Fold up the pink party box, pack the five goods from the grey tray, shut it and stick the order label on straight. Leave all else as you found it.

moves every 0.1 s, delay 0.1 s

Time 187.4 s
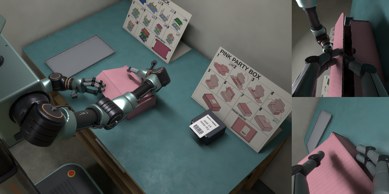C552 R488784506451561562576565497069t500456645i512543647m488543647e464736412 L449782481598500481500600500000t500506644i512493646m488486645e332760443

L501494501t500484491
L503487502
Rm500499500 L504483503
R499499499 L505482503
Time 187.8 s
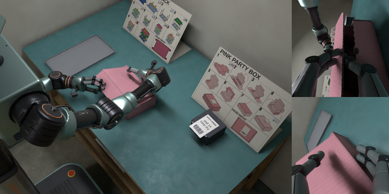C552 R488784506451561562576565497069t500456645i512543647m488543647e464736412 L449778482598500481500600500000t500506644i512493646m488487645e332760444

L507484504501500499500
L509485505502500498500
L511490507504500495500
L512495508506499492500
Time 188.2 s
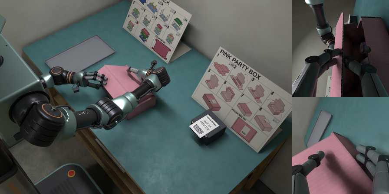C552 R488784506451561562576565497069t500456645i512543647m488544647e464736412 L452772484598498480502600502000t500506644i512493646m488487645e334760445

L513502508508499489500
L514507509509500487500
Rm500496499 L514509509509500487500
L514510509509499488500
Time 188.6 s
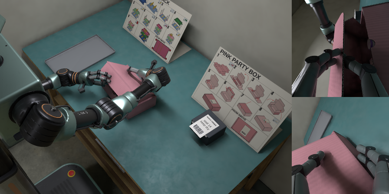C552 R489784507451561562577564497071t500457645i512543647m488547647e464736413 L458773488596481479522597514000t500506644i512493646m488485646e343762451

R498501498500500501500m500493499 L515509510508499491500
Rm500492500 L516508511505499494500
Rt500498501m500491500 L513506509502499497500
Rm500490500
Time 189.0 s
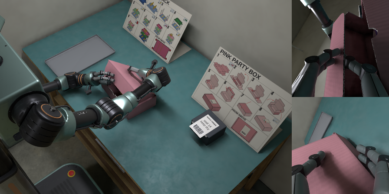C552 R489783507451560564576565497070t500458645i512543647m488548646e464736413 L462774490593471477534591523003t500506645i512492647m488481646e349763455

Rt500497501m500489500
Rt500496500m500489500
Rm500488500 L504504503m500519495
Rm500488499 L499499499497500506500t500488493i500512494m500516496
Rt500496500m500487499 L493494494494500510500t500499498i500502498m500511499
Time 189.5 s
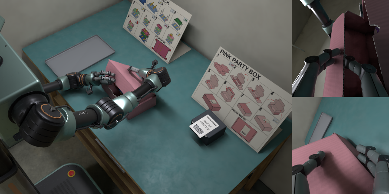C552 R489783507451560564576565497070t500457646i512543647m488546647e465736413 L462774490593470477535591523003t500506645i512492647m488480646e351763457

L493495494491500513500t500510501i500493500m500504501
R495501497m500488499 L496499496490500515500t500509501m500505501
L499502499489500516500t500513501i500488501m500499500
Rt500501500 L500503500489499517500t500506500i500495500m500504499
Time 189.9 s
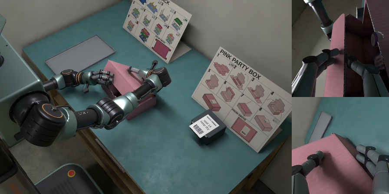C552 R489784507451560563576565497072t500454645i512543647m488543646e464736412 L460773489597485479518598512014t500515646i512487647m488480648e343763451

L501503500488499516500t500508500i500493500m500500498
Rm500490500 L501503499486500516500t500504500i500496500m500503498
Rt500502500 L501504499485500516500t500506500i500494500m500501498
L500505499485499516500t500503500m500503498
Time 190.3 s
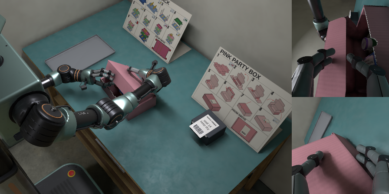C552 R489784507451560563576565497072t500454645i512543647m488543647e464736412 L460774488598502480497600495030t500523646i512479647m488473647e342762449

L499504498485499516500t500503500i500495500m500503498
Rt500503500 L498502498485499516500i500497500m500506498
L498500498484499516500m500505499
L499499498485499515500m500504500
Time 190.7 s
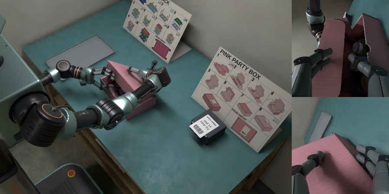C552 R489784506451560563576565498071t500454645i512543647m488543647e464736412 L459776487596519479476594475036t500527646i512475647m488474645e342762449

Rt500503500m500490499 L499498498485499515500m500503501
L499498498486499515500
Rm500491499 L500498499490499511500
Lm500498502
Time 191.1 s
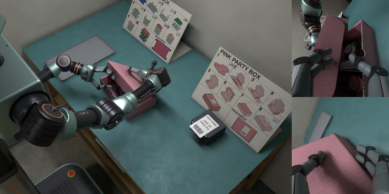C552 R489784506451561563576565497069t500456645i512543647m488542647e464736412 L459775487591533476459581458034t500527646i512474647m488478645e344763450

Rm500492499 Lm500497502
Lm500495502
hold
R497500499500499499500 L499502498499500501500m500494502
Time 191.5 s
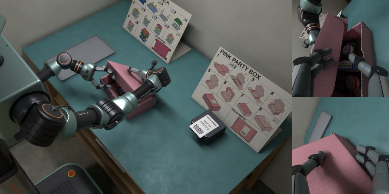C552 R489784506451560563576565498069t500456645i512543647m488542646e464736412 L459775487591534476458579456034t500527646i512474647m488478646e345763450

R496500499500498496500t500501501m500492500 L497504495499500502500m500493502
R496501498501496494500m500493500 L495508493499500502500m500493501
R495502497502496493500 L494511493498500502500
R495503497502496493500m500496500 L494512495498500503500m500494501
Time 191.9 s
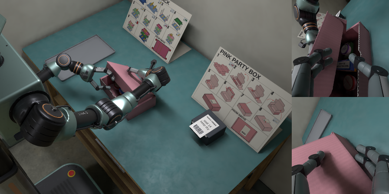C552 R489784506452562562580560501068t500456646i512543647m488540647e462737412 L457777485590536476457578455035t500527646i512474647m488475647e343762448

R495503497502496493500 L493512495497500504500
R495503497503496494500m500498500 L493513495497500504500m500494501
R495503497503496494500t500500499 L493514495498501503500
R495503497504496494500m500499500 L494514495
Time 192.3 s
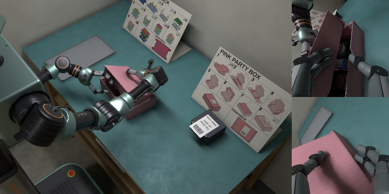C552 R488785506455564562585553507067t500457646i512543647m488539647e460740411 L454782483588539474453574452036t500527646i512474647m488474647e341762447

R495504497504497494500m500500499 L494514495
R496504498504497494500 L494512495499500501500
R496504498504497495500t500499500m500501500 L495510496
R497503498503498496500 L497506497m500497501
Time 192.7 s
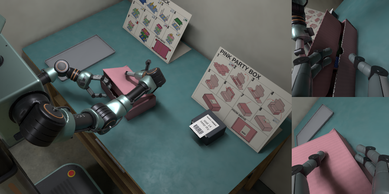C552 R487786506458564564588546513067t500457645i512543647m488540646e457742410 L452787482588540474452574452036t500527646i512474647m488473647e339762446

Rm500502501 L498503498m500498501
Rt500498500
Rm500502500 Lm500497500
Lm500497500
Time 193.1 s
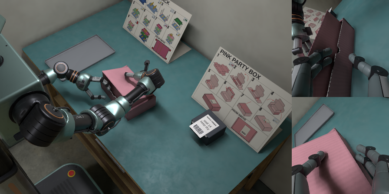C552 R486786505459564565589543515068t500457645i512543647m488542647e456743410 L451789481588540474452573452036t500527646i512474647m488474647e339761446

hold
R499503497502499499500 L500500498
R499505496505498499500t500498500
R498507496506497498500t500498501 L498501497
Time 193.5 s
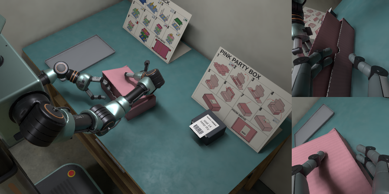C552 R486786505458563566589542516069t500456645i512543647m488543647e456743409 L451789481588540474452573452035t500527646i512474647m488475646e339761445

R498507497505497497500 L496499496t500505500i500495500m500491501
R497507497505497497500 L490490494t500508500i500491500m500484501
R497506498506498496500 L487481494m500483501
R497505498506498496500 L490475499500500501500m500489500
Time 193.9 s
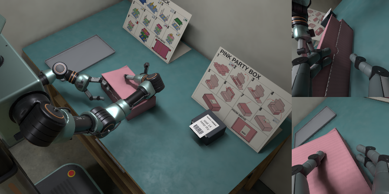C552 R486788505458558569590539522071t500455646i512543647m488543646e456745407 L449786480588540474452573452048t500533646i512469647m488466647e335760444

R498504498505498497500 L497474505499499504500m500501500
R498504499504498497500 L504481511495497511500m500505500
R499504499503499497500 L510492514492496519500
L512500515490495523500
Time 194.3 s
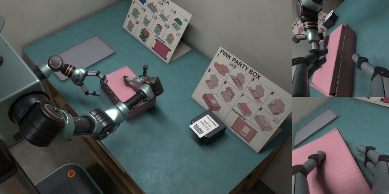C552 R486789505458555573590533527071t500455646i512543647m488543646e455746406 L448778482584548474446566447053t500535646i512466647m488463647e340762449

Rt500500499 L511505515491494523500
Rt500501499 L508509511493495518500
L504512506496497511500
Rt500502500 L501514501498499505500
